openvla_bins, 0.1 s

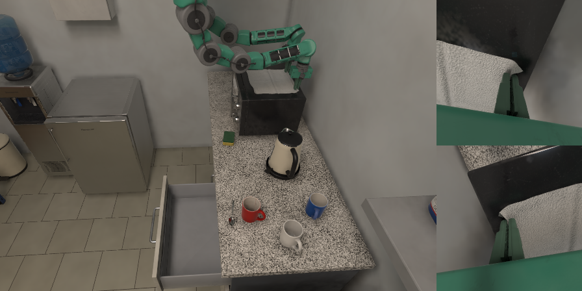R 442 -316 1489, -5 73 68, -100 1 -8, 2. L 427 -458 1640, -6 73 68, 100 0 9, 2. Base. Camera 1953, 1 -73 -69

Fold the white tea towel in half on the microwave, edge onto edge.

126 124 125 128 128 128 1 126 124 125 128 128 128 0 128 128 128
